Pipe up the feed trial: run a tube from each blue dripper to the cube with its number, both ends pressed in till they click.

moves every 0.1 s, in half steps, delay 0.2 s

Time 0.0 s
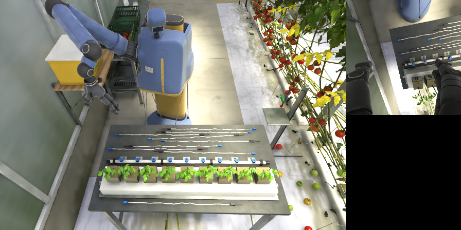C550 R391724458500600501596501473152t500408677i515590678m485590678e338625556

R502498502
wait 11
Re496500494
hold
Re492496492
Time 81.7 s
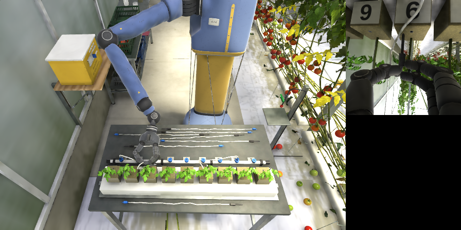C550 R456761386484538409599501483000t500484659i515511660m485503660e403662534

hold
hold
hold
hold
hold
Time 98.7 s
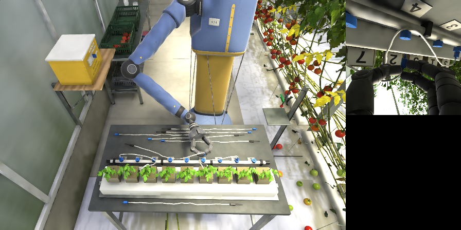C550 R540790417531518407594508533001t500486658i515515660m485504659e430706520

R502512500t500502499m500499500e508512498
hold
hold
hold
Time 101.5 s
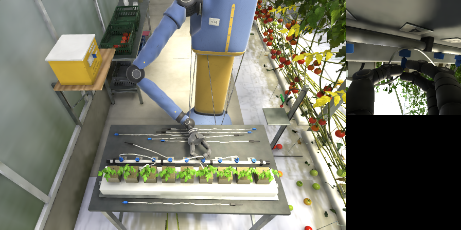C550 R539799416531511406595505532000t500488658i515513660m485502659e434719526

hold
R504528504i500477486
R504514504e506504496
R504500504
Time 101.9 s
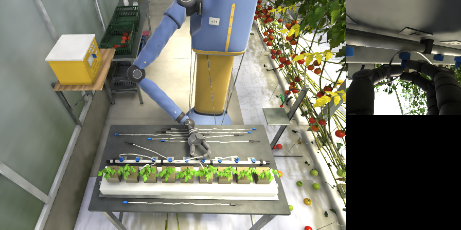C550 R539800416531512406595505532000t500487658i515513660m485502659e434719526

R504498504
hold
hold
hold
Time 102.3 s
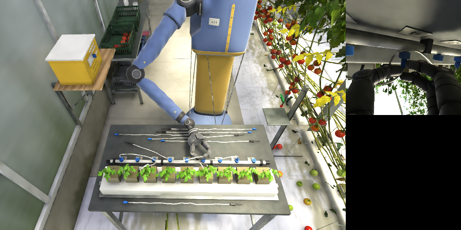C550 R539800416531513406594505532000t500488658i515513660m485502659e433718525

Rt500518487i500484490m500489491
Rt500503496i500497496m500505498
R502500502t500491501i500507499m500517501
Rt500488502i500509500m500520502
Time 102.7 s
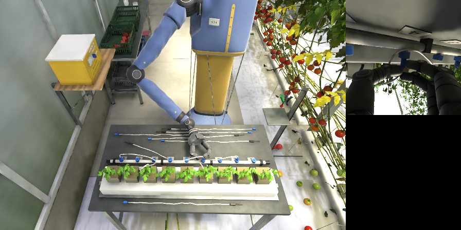C550 R540800416531512406595505532000t500488658i515513660m485502658e434718525

Rt500488503i500509501m500519503
Rt500493501i500505501m500508501
Rt500499499m500502500
R502496502
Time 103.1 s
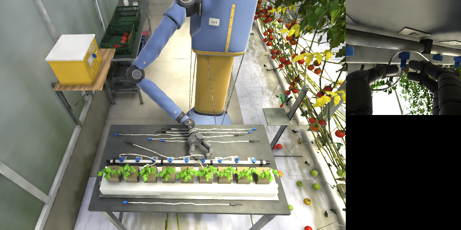C550 R540800416532512406594505532023t500476660i515521660m485522660e434719525

hold
R500494504t500501500m500499500
R497492512
R495490518
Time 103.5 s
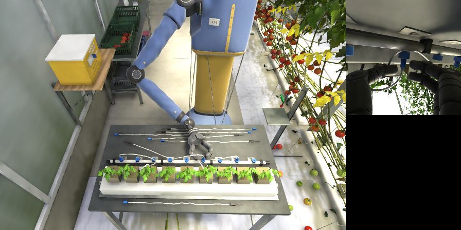C550 R540800416532512406595505532023t500476658i515522660m485523660e434718525

R493486526
R487484529
R476482535500500502500e471482517
R468480540504500504500t500503500i500497500m500497500e461470520
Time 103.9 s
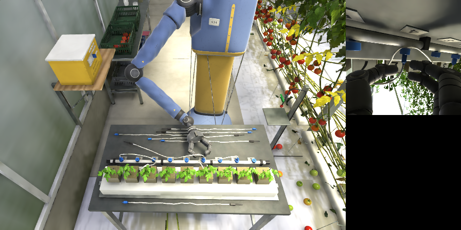C550 R537798420531512406595505532023t500477658i515522660m485522660e431717528

R452478546509500510500t500503499i500497499m500497499e440450529
R438478547515498519500t500502500i500498500m500498500e426428534
R428476540519496523500t500504499i500497499m500497499e418418548
R424480536523494525500t500500501i500499501m500500501e415418564
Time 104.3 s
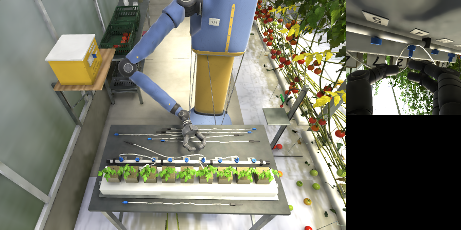C550 R528794429530519407594509532018t500479658i515520660m485520660e421711533

R422482532525492527500t500503499i500497499m500497499
R423484526527490527500t500499501i500500501m500501501
R421486520527490527500
R417486520527490525500e452402540
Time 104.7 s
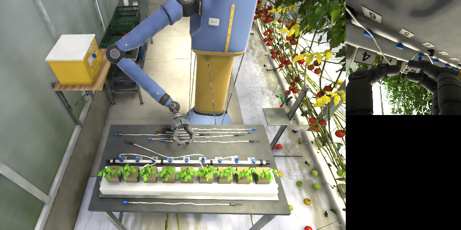C550 R511791437528540413589522539014t500481658i515518660m485518659e404693544

R417488518527490525500t500499500i500501500e460416540
R417490516529488525500e466438546
R417490516529488525500
R415490514529488523500
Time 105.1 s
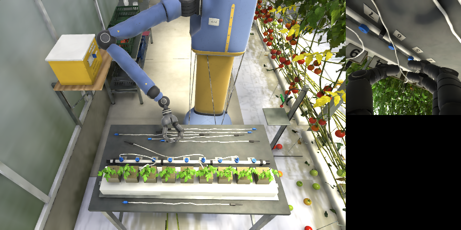C550 R492789442525560424581530551016t500480659i515519660m485519660e393674554

R417490512529486523500
R417492512529484521500e498444496
R415494514531486522500
R417492514531486522500
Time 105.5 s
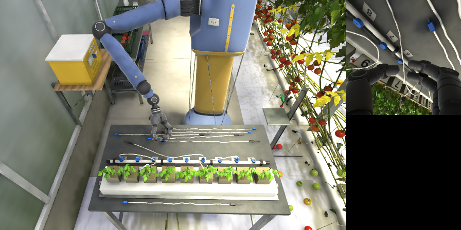C550 R473788445520578440569532565017t500480659i515519660m485519660e388662561

R417494512529484521500
R417496512529484519500
R417498514531484518500e509488476
R419500514531482518500
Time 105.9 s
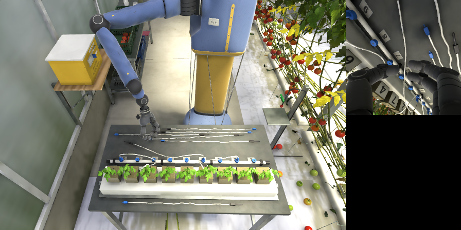C550 R454788449514591460556527579017t500480659i515519660m485519660e388652560

R419504512531482516500
R419504510529482515500
R419516512529482515500
R423526512527484511500e535496436
